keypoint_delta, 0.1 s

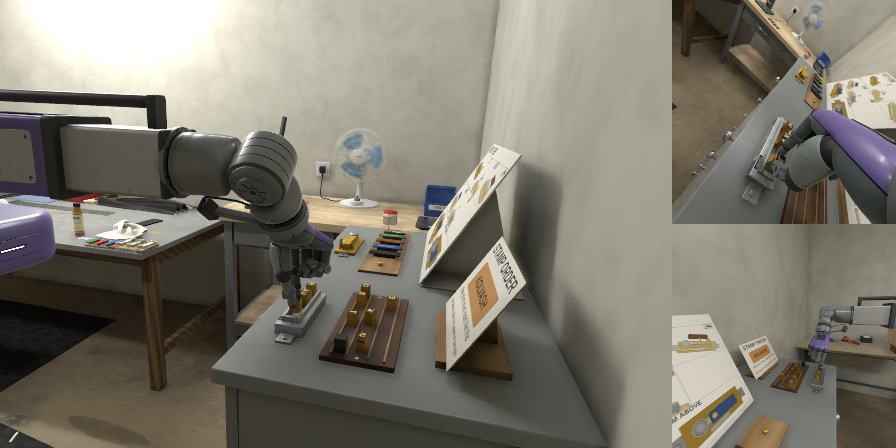R -50 258 581, 6 100 -2, 29 0 96, 0, tips 15 37 121, 17 59 122, 7 33 70, -8 28 65, -17 31 57. Base. Camera 1260, 1 24 97, 100 -4 0

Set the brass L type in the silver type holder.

R500505500t501510496i501490497m500500500r500500499l501499501 B500500500
